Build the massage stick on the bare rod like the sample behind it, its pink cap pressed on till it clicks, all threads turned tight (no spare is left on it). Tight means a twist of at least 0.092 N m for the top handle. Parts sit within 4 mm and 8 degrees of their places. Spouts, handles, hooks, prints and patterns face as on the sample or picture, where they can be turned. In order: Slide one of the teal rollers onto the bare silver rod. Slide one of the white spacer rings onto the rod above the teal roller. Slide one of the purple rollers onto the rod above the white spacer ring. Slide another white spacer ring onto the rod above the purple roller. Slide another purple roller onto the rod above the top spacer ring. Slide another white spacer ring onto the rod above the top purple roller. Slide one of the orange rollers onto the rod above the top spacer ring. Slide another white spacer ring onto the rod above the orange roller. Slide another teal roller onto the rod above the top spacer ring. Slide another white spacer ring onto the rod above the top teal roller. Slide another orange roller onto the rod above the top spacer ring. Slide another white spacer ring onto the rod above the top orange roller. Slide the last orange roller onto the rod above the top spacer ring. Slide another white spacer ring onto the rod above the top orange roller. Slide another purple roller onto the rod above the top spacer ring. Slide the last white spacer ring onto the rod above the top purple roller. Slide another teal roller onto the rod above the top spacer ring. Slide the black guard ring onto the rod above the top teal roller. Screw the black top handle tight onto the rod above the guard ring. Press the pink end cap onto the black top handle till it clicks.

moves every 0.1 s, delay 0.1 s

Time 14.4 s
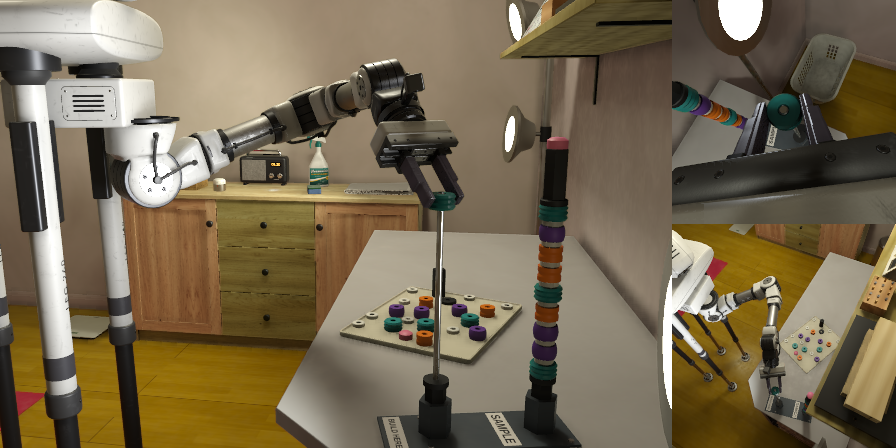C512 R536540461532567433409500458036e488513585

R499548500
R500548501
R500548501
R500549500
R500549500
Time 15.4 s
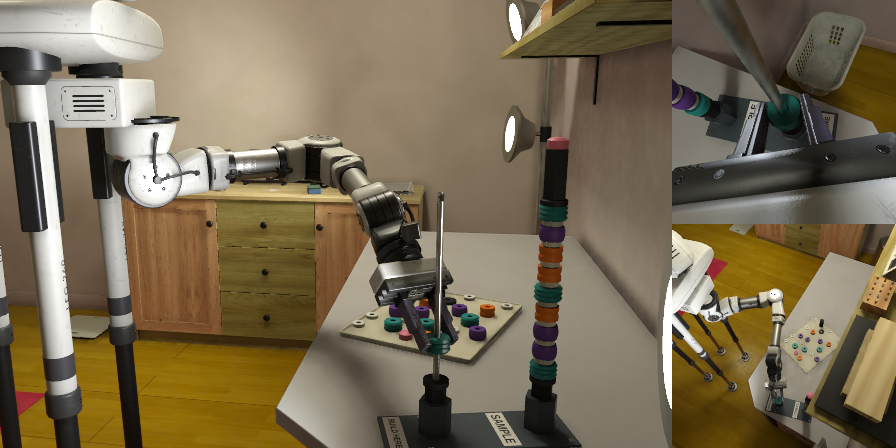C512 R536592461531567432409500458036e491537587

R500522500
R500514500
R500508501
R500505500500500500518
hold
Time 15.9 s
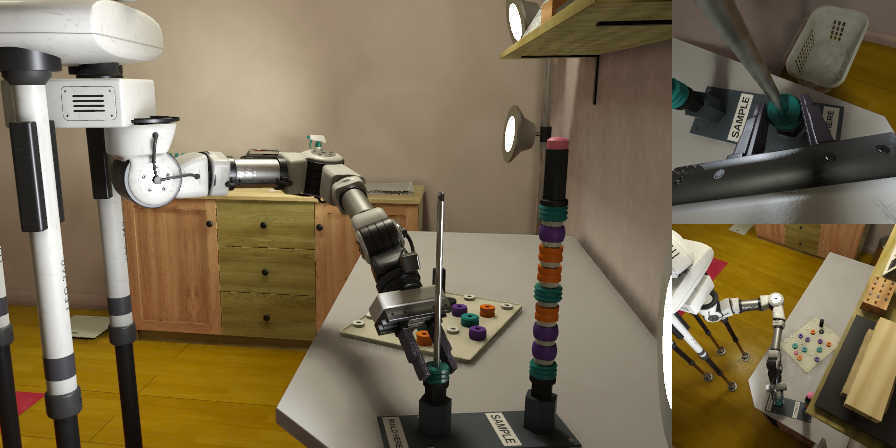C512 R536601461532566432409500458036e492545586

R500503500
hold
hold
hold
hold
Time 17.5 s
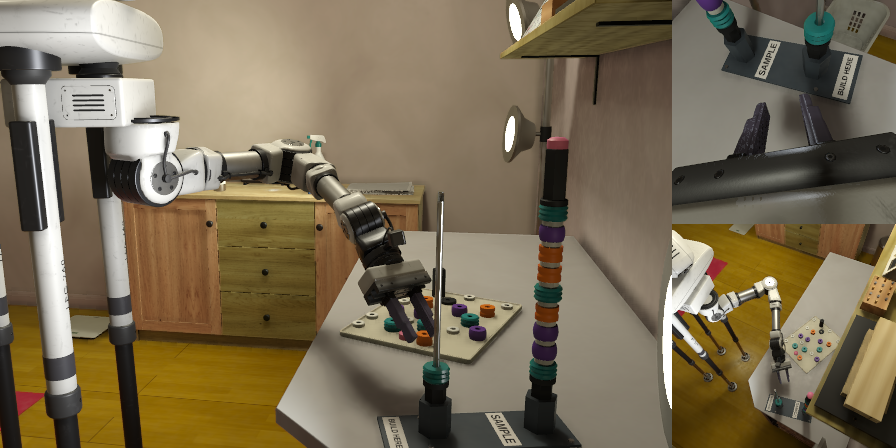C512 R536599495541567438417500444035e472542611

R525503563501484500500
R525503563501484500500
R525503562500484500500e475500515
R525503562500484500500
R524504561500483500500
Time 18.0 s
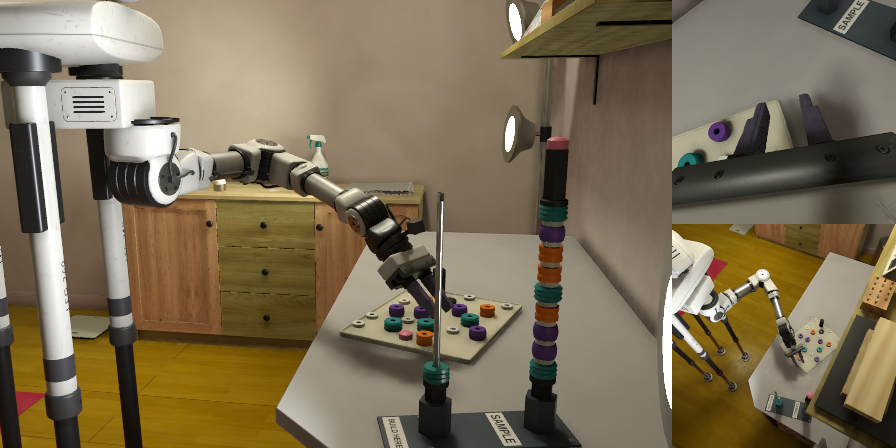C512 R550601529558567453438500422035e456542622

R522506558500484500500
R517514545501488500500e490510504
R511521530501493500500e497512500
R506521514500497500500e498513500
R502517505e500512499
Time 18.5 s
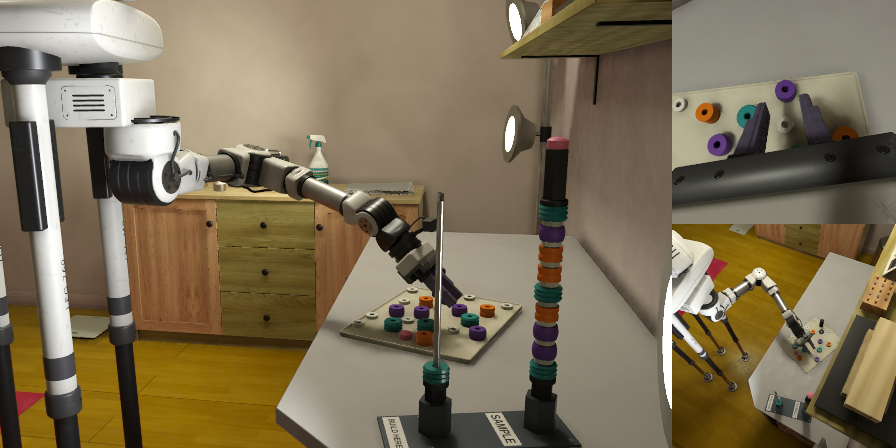C512 R560607555567567469458500409035e449546625

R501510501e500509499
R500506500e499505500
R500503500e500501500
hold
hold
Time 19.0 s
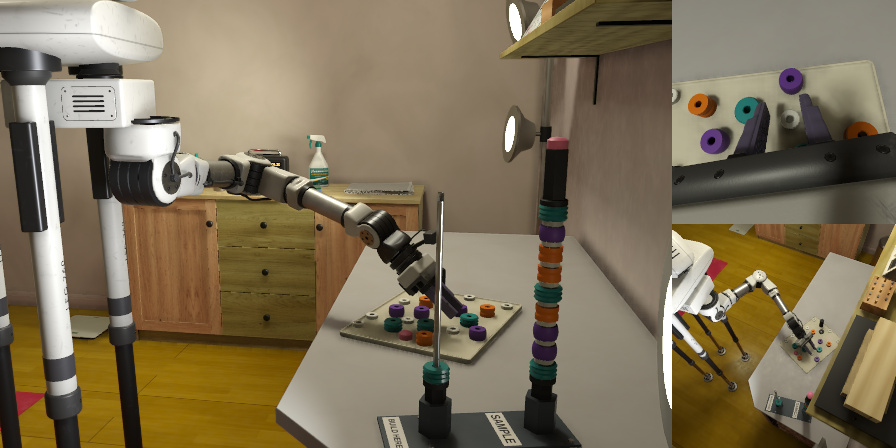C512 R561612557567567469459499409035e449550625

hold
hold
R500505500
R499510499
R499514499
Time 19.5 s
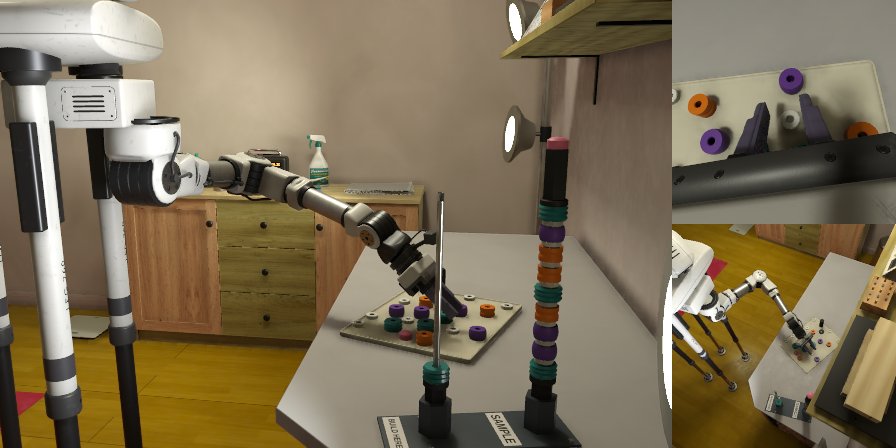C512 R561613557567567469459500409035e449551625

R500516500
R500513500
R500510499
R500506500
R500504500500500500465
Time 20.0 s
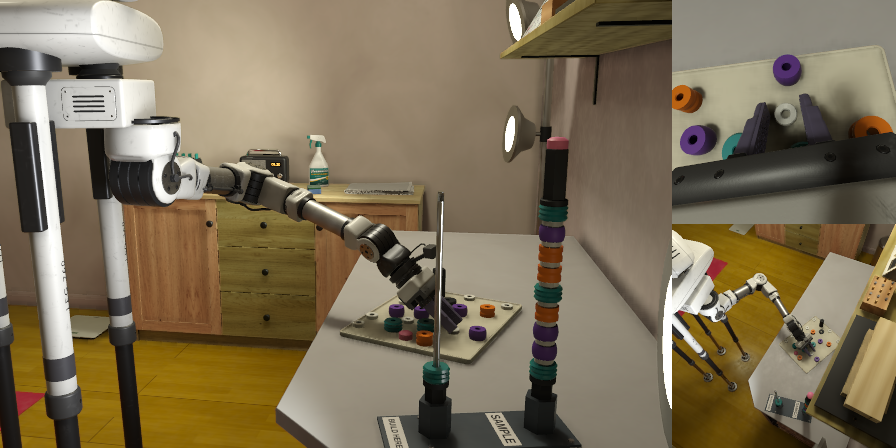C512 R561620556567567469459500409035e449557624

hold
hold
hold
hold
hold
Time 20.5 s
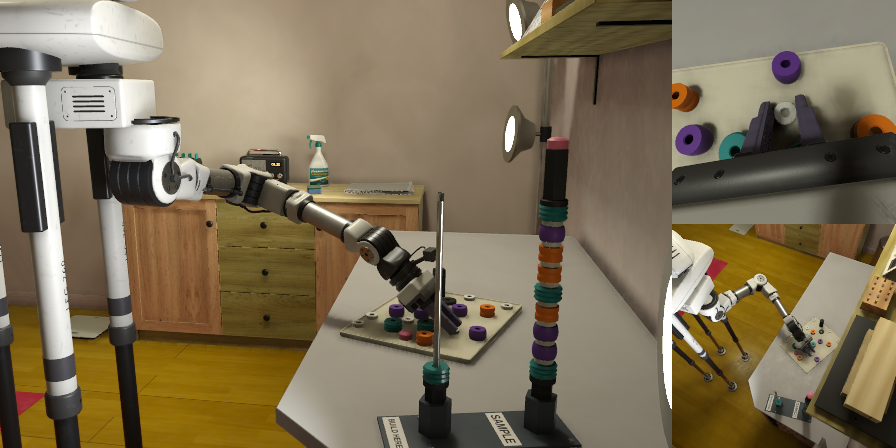C512 R561621556567567469459500409026e449557624

R500499500
R500494500
R500486500e500489502
R499473499e499479504
R498462496e500471504
R495457488500503500500
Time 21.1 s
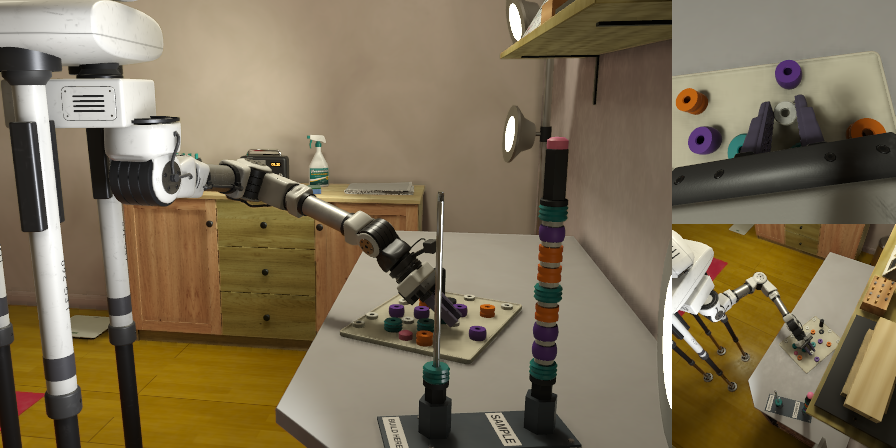C512 R561613556568567469459499409026e449549625

R492456478500506500500
R487455466500509500500
R483455458500511500500e508465495
R482456455500512500500
R482456455500513500500
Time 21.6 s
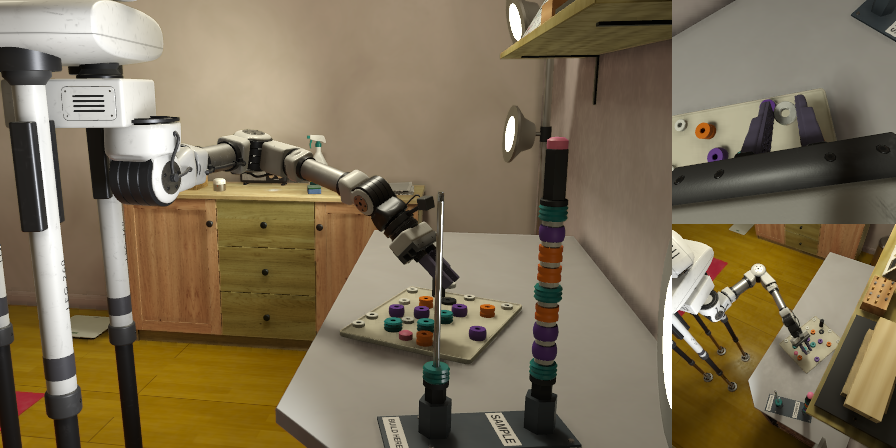C512 R555591542563567461448500415026e451535624

R481456455500513500500
R481456455499512500500
R481456455499512500500
R482456455500512500500
R481456455500512500500
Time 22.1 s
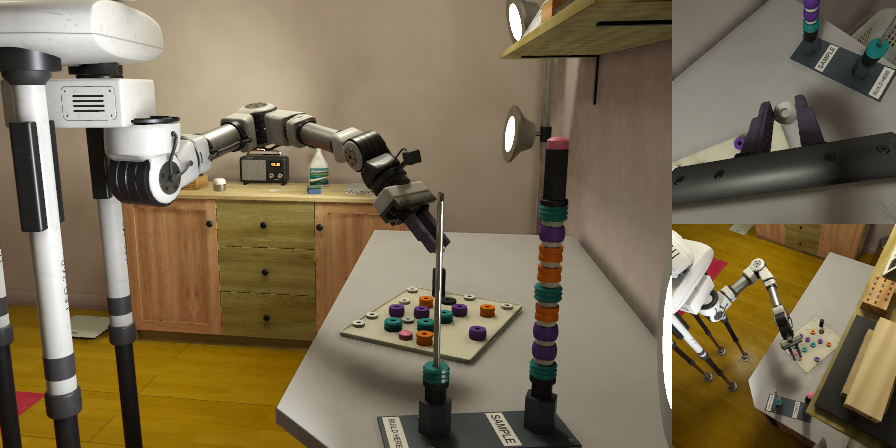C512 R544567518553567448430500429026e456520619

R481456455500512500500
R481456455499512500500
R482456456499512500500
R482457457500513500500
R484461458500512500500
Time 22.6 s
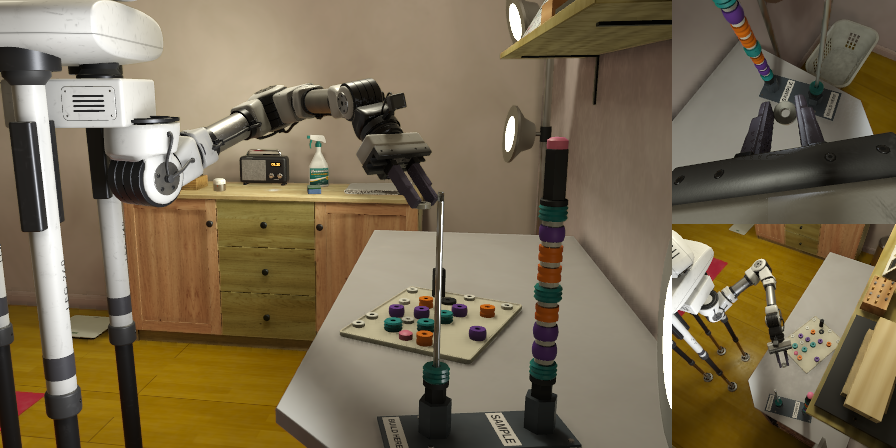C512 R533541491538567437415500448026e469510607

R491472461499509500500
R498484466499505500500e522497475
R503493475e520506481
R505498484e515506485
R505501491
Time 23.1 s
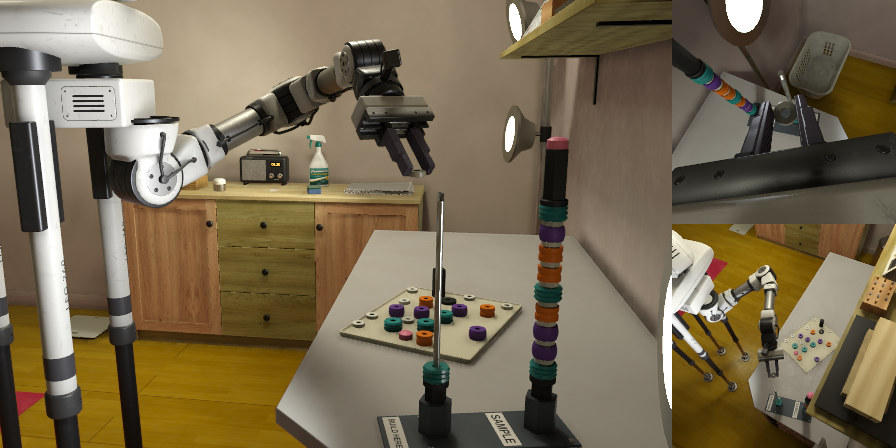C512 R530530475531567432409499458026e478509597

R503502494
hold
hold
hold
R503500494
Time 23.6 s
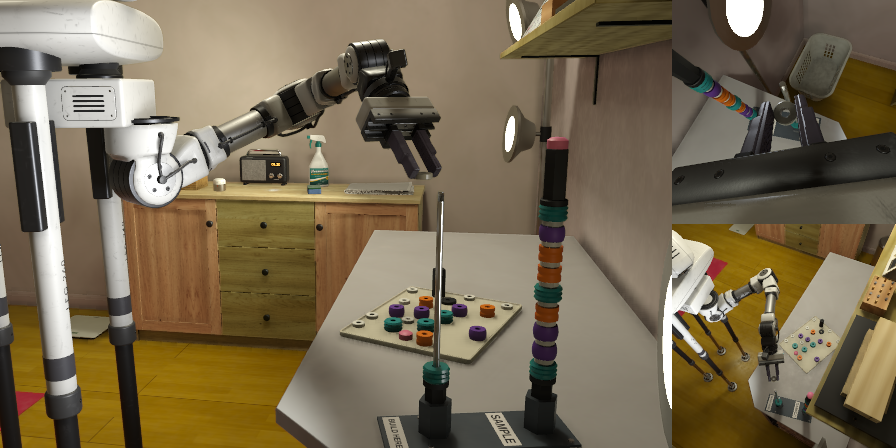C512 R531530472531567432409499458026e480509594

R506501486
R510502479
R512503476
R509505482
R504507491
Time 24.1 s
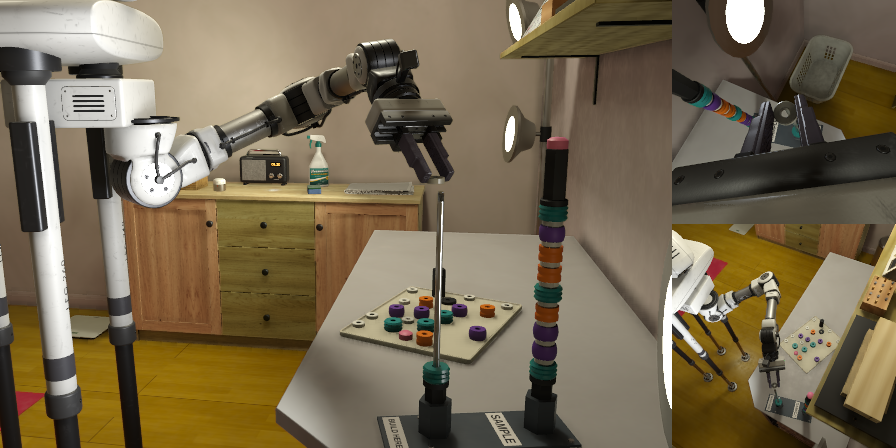C512 R535531464531567432409499458026e485508587

R501508497
R500509499
R500516500
R500524500
R500536500
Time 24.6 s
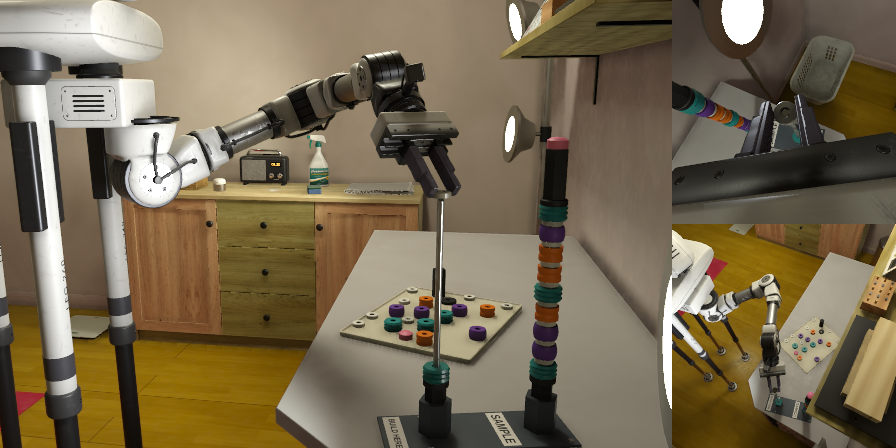C512 R536536461531567432409499458026e486510585

R500546500
R500550501
R500551501
R500551500
R500551500501500500500
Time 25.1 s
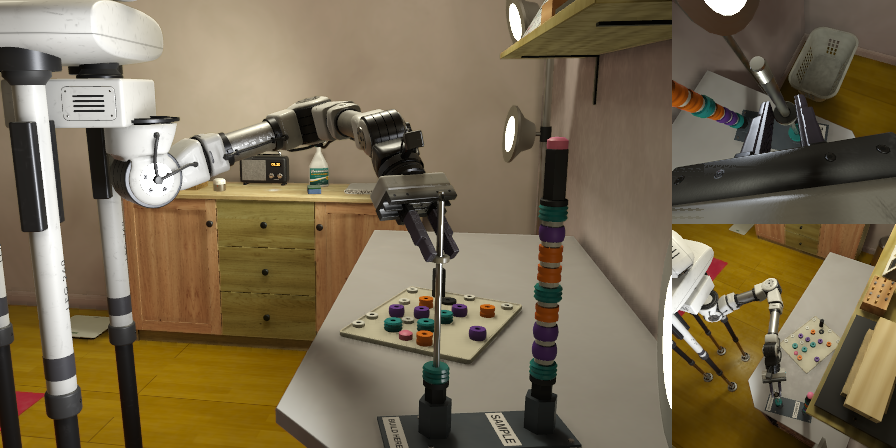C512 R536560461531567432409499458026e488519587

R500551500
R500550500
R500544500
R500536501
R500526501
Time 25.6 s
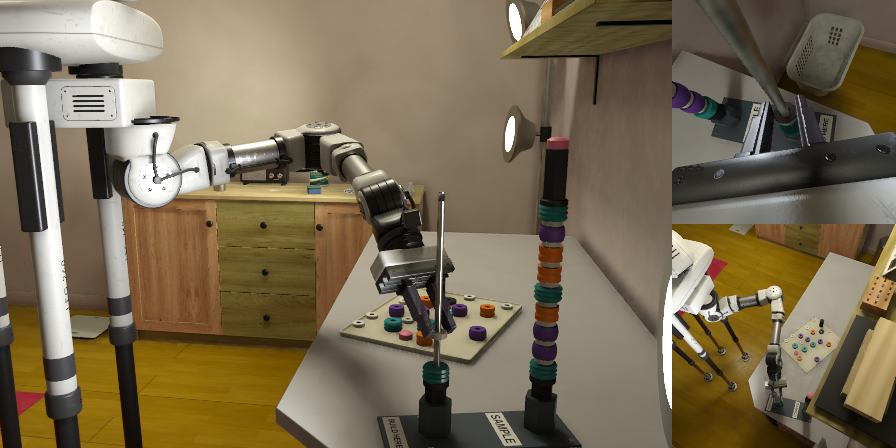C512 R536587461531567432409500458026e491532586

R500517500
R500509500
R500505500500500500517
R500502500
R500501500
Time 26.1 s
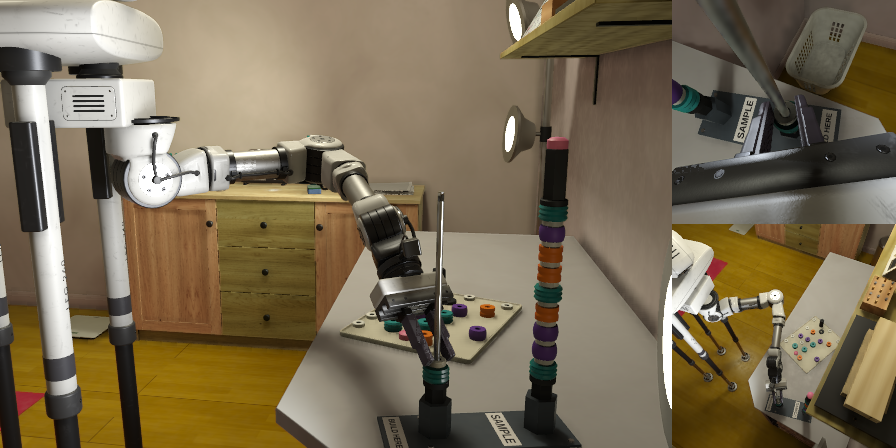C512 R536596461531567433409500458026e492538586

hold
hold
hold
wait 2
R497499506
R494497513
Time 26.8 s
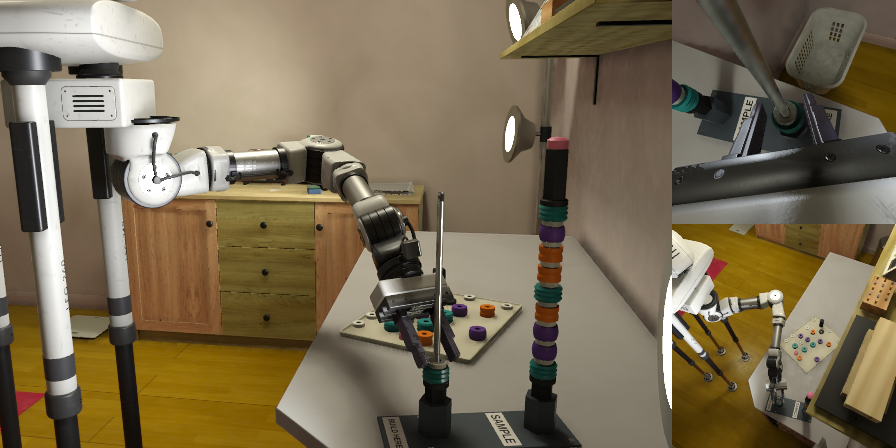C512 R536596461531567433409500458043e492538586

R490495524
R487494534e480489529
R493496544500499500500e474487534
R503499549500497500500e472488533
R517503552500496500500e473491529
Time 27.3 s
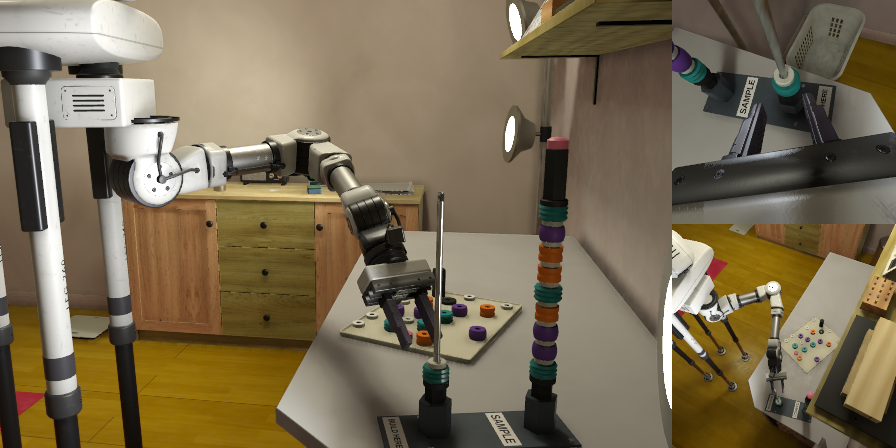C512 R532594476532567433410500457043e483534599

R527506554500495500500e475495525
R532509556500494500500
R533508556500493500500
R534508556500489500500
R534508557500484500500
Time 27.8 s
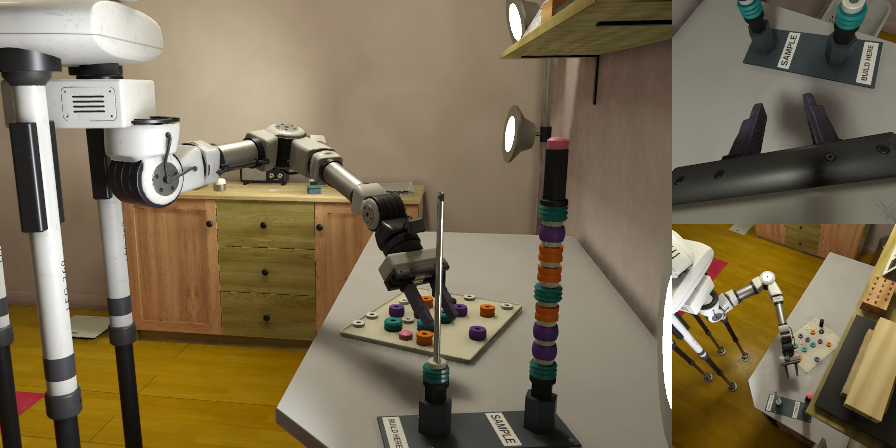C512 R546597505538567436414500448043e470534613

R535508558500480500500
R535507558500477500500
R533508556501475500500
R529510551501476500500
R522516538500483500500
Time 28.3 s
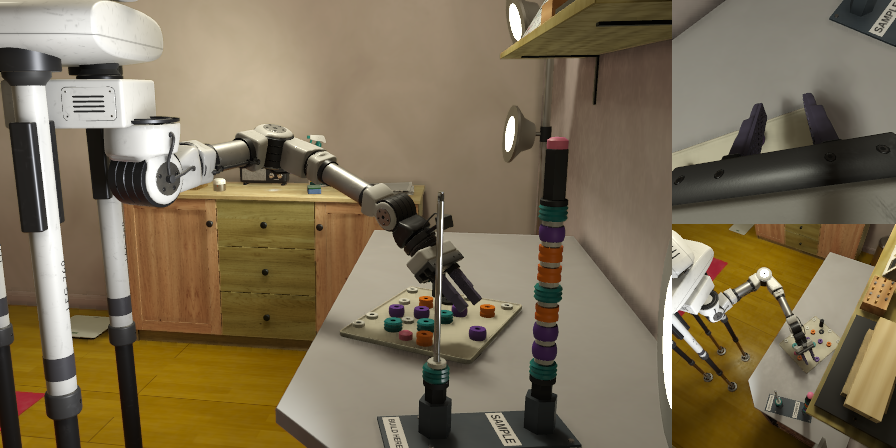C512 R566602539561567458443500418043e462535618

R514522524500491500500
R508522512
R503516505
R500511501
R500507500
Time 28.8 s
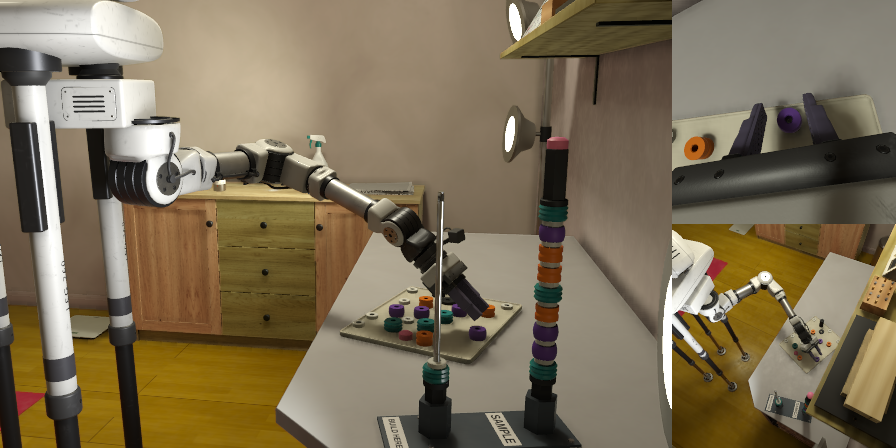C512 R572611548565567465453500412043e462543618

hold
hold
hold
R500504500
R499509500
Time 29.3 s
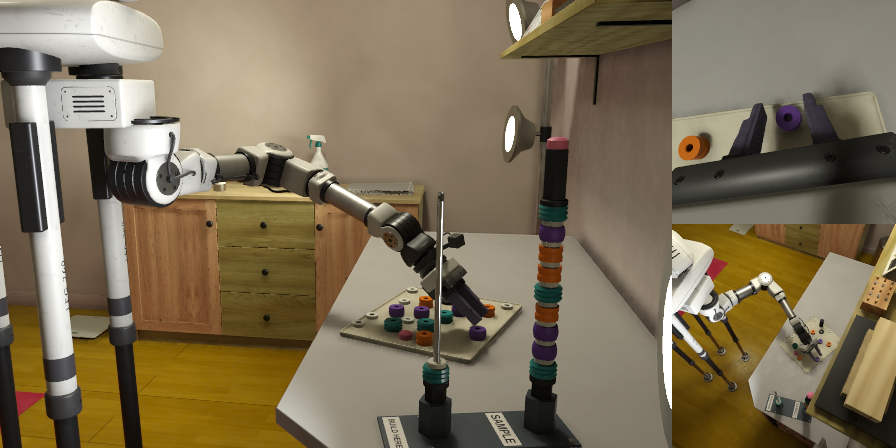C512 R572612548566567465453500411043e462544618

R499513500
R500514500
R500513500
R500509500e502505498
R500506500e501502499
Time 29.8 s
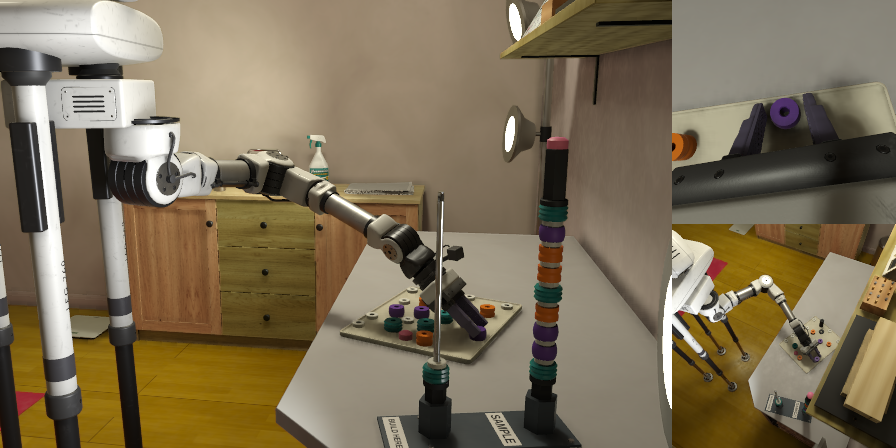C512 R571619548566567465453500412043e462549618

R500504500500500500460e501502499
R500502500500500500460e500501500
R500500500500500500460
hold
R500500500500500500460
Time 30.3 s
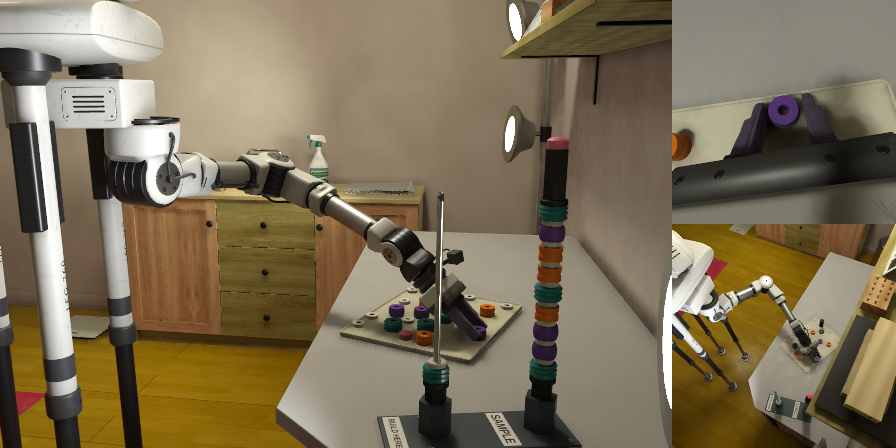C512 R571620548566567465453500411034e463550617

hold
R500499500
R500493500
R500486500
R499474499
R498463497e498473503
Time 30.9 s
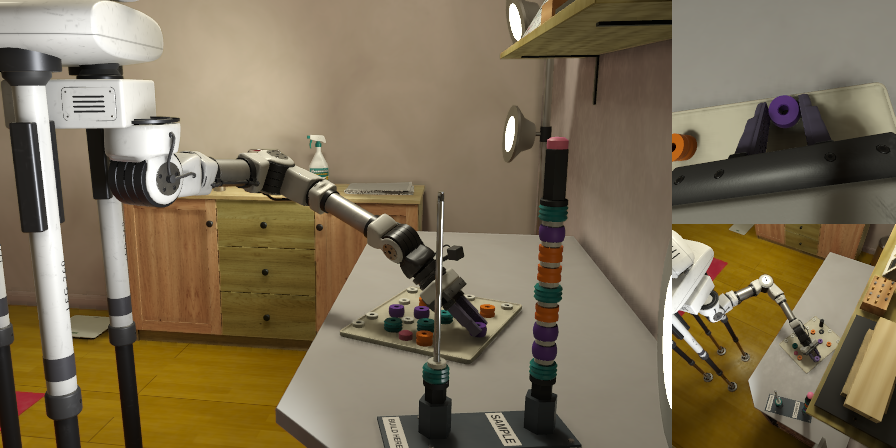C512 R571616548565567465454500411034e462546618

R494457490500501500500
R489456481500502500500
R483455471500503500500e499472499
R478456464500504500500e499470498
R476456460500505500500
